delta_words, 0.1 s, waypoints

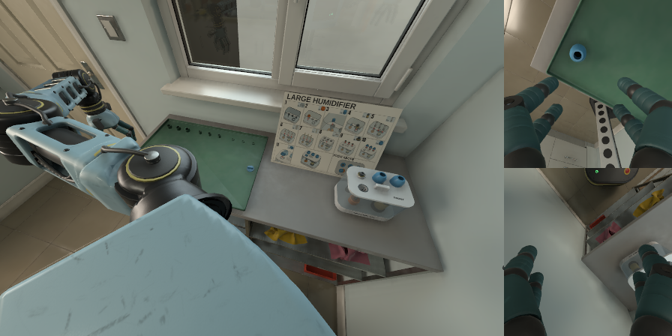R 424 272 -12, 0 100 0, -59 0 81, 112, tips 19 -66 131, 19 66 131, -19 66 131, -19 -66 131. L -506 456 477, 4 100 -9, 95 -1 30, 66, tips 19 41 131, 19 -41 131, -19 -40 131, -19 40 131. Base. Head 54 52. Camera 606, 0 79 61, 100 0 0

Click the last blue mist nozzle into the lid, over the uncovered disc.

R right 0i500500500m500500500 L left 23 down 73 near 1 cw 1 tipleft 1 close 1t499500500i500500500m500500500r500500500 B500500500 E499500
